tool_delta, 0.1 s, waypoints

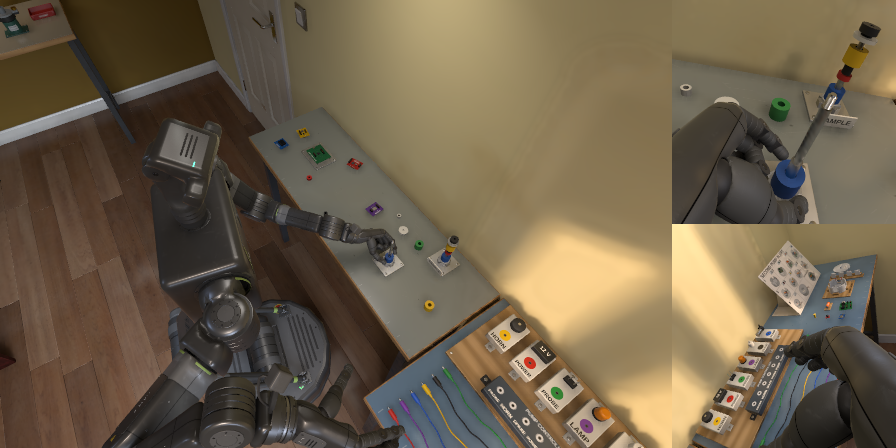R 51 642 94, 65 54 54, 62 4 -78, 96, tips 15 -12 123, 21 106 124, 4 106 125, -13 107 122, -28 104 102. L 167 1068 594, 55 62 -55, -71 0 -71, 23, tips 15 -20 124, 15 -73 125, 7 -44 73, -10 -41 63, -22 -39 57. Base. Camera 1962, -1 83 56, 100 1 0

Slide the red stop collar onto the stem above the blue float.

R500500500500500500500 L500500497500500500501t500500500i500500500m500500501r500500503l500500502 B500500500
